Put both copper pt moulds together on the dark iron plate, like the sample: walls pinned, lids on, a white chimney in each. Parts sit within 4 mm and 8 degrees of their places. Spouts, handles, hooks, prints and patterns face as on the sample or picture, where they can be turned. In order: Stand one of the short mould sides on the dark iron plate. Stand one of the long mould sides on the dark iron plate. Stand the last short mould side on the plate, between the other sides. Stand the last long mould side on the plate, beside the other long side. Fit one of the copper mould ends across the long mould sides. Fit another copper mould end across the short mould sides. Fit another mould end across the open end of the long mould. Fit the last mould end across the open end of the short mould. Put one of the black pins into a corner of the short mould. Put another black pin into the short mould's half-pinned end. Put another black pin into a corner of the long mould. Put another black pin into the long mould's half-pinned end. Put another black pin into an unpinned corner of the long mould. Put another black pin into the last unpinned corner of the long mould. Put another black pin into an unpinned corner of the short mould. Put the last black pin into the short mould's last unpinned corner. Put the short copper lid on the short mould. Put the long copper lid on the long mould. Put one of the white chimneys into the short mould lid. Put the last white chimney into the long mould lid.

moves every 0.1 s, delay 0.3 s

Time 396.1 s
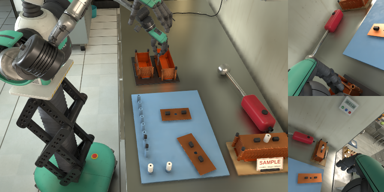C543 R502603445500600500598500482096t515488623i521606624m504606625r487607622l472604602e430604399 L518703554500600500407500537004t516464624i523447625m507443626r490457556l478459551e432643619

L508501493501500498500
L511502491
L512503491501500498500
L510504491t498488496i500502499m499511494
L507504494
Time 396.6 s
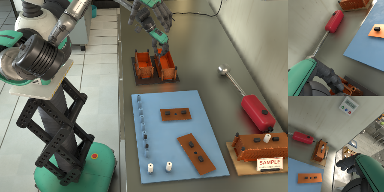C543 R502603445500600500598500482096t515488623i521606624m504606625r487607622l472604602e430604399 L520703552502600500407502538004t516464624i523447625m507443626r490457556l478459551e435643618

L503503498500500499500
L501504500
L500505500
L499506499t498492497i499500500m498508496
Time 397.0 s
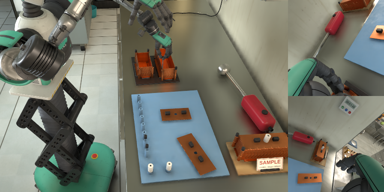C543 R502603445500600500598500482096t515488623i521606624m504606625r487607622l472604602e430604399 L524705549503600501407503538004t515464624i524448625m507444626r490457556l478459551e439644616

L500505500
L500504500m499509495
L500502500
hold
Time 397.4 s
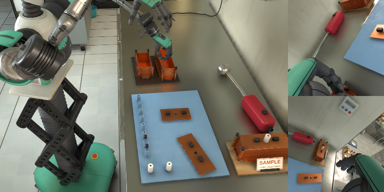C543 R502603445500600500598500482096t515488623i521606624m504606625r487607622l472604602e430604399 L524707549504600501407503538004t515464624i523447625m506444626r490457556l478459551e439645616

hold
L500504500
L500510499e502499499
L500517499
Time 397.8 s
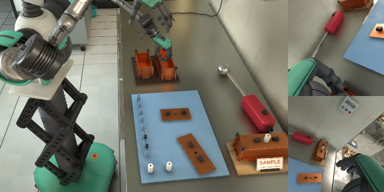C543 R502603445500600500598500482096t515488623i521606624m504606625r487607622l472604602e430604399 L524708549504600501407503538004t515465624i523447625m506444625r490457556l478459551e439645616

L500520500
L499524501
L500522500
L500517500
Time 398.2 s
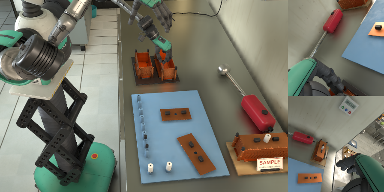C543 R502603445500600500598500482096t515488623i521606624m504606625r487607622l472604602e430604399 L525713549504600501407503538004t515465624i523447625m506444625r490457556l478459551e440646615

L500512500
hold
hold
hold
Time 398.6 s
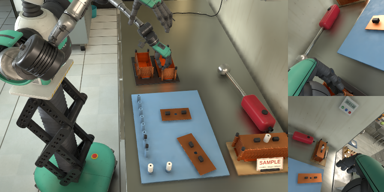C543 R502603445500600500598500482096t515488623i521606624m504606625r487607622l472604602e430604399 L525722549504600501407503538004t515465624i523447625m506444625r490457556l478459551e442648614

L500501500t499495499m500504498
L500502500t500499500m500501500
L500501500t500501500i500499500m500499500
L500498500t500502500i500498500m500499500
L500491500t500502499i500497500m500498499
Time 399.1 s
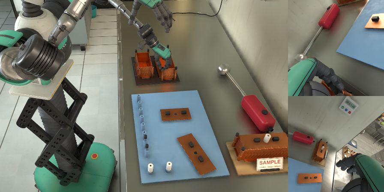C543 R502603445500600500598500482096t515488623i521606624m504606625r487607622l472604602e430604399 L525723549504600501407503538005t515465624i523447625m507443625r490457556l478459551e442648614

L500484499t500503500i500496500m500497500
L499478497t500508500i500489501m500491500r500502504l500500502
L498477492t500512500i500484500m500487500l500501503
L495479477500502500500t500509500i501487500r500502507l501502506
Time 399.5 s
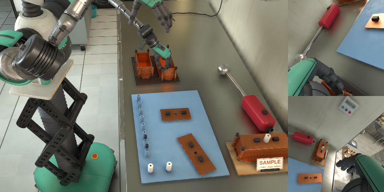C543 R502603445500600500598500482096t515488623i521606624m504606625r487607622l472604602e430604399 L525721549504600501407503538010t515467624i523445625m507442625r490457556l478459551e441647614

L492484461500503500500r500500504l500501503e516496490
L490490447500504501500r500500504
L488493439500504501500r500500502l500500502
L487497435500504501500r500500502
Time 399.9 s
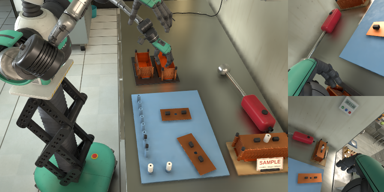C543 R502603445500600500598500482096t515488623i521606624m504606625r487607622l472604602e430604399 L523712542504600500408504539034t515478624i524429625m507429625r490459561l479460555e444646612

L487499434500505500500r500500502
L487501434500505500500l500500502e533507461
L486501434499505501500r500501501e531505457
L486502434499505501500r500501501l501500501e528506454
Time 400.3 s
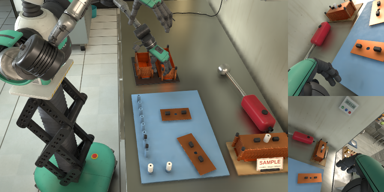C543 R502603445500600500598500482096t515488623i521606624m504606625r487607622l472604602e430604399 L518710517503600500410502544036t515479624i524428625m507428625r490459564l478460558e457648601

L486502434500505500500e525508449
L487503435500504500500l501501501e521508447
L487503435499504500500e517506444
L487503435499505500500
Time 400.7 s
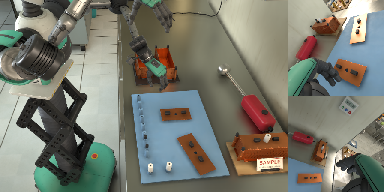C543 R502603445500600500598500482096t515488623i521606624m504606625r487607622l472604602e430604399 L512711489502600500414501551036t515479624i524428625m507428625r490460566l479460559e469651581

L487503435500505500500
L487503436500505501500
L487504438499504500500e498503443
L489505447499504500500
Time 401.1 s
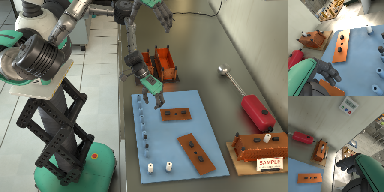C543 R502603445500600500598500482096t515488623i521606624m504606625r487607622l472604602e430604399 L507712461501600500417501556036t515479624i524428625m507428625r490460566l479461560e474654557

L492506459
L495508476499502500500
L498508490
L500506498
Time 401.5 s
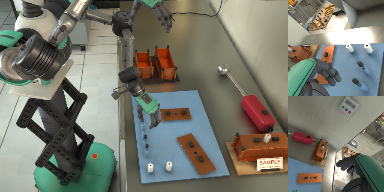C543 R502603444500600500598500482096t515488623i521606624m504606625r487607622l472604602e430604399 L501714437499600500421500561036t515479624i524428625m507428625r490460566l479461560e472655535

hold
hold
hold
L500503500t500498500i500502500m500502500
